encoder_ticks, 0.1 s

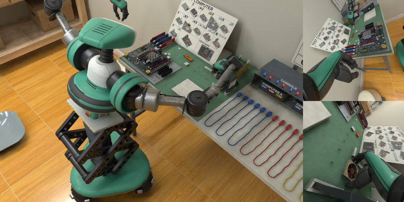R joints 106 57 -85 70 121 -66 -84, 667 -302 869, 36 -2 -93, 10 100 2, 70, tips 15 5 124, 24 90 125, 6 89 125, -10 40 67, -21 39 59. L joints 28 126 -7 100 158 -71 -63, 455 364 1025, 1 0 -100, -49 87 0, 13, tips 15 -33 125, 24 -61 126, 7 -61 126, -10 -41 66, -21 -39 59. Torso joints 127. Base. Camera -416 -951 1964, 44 51 -74, 76 -65 -1
3257,2694,1081,2843,3425,1299,1089,70,15,5,124,24,90,125,6,89,125,-10,40,67,-21,39,59,2370,3486,1965,3181,3851,1246,1331,13,15,-33,125,24,-61,126,7,-61,126,-10,-41,66,-21,-39,59,127,0,0,2048

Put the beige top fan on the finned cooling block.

3257,2693,1080,2843,3424,1299,1089,64,15,10,124,23,85,125,6,84,125,-10,40,67,-21,39,59,2369,3486,1966,3181,3851,1246,1331,14,15,-32,125,24,-61,126,7,-60,126,-10,-41,66,-21,-40,59,127,0,0,2048
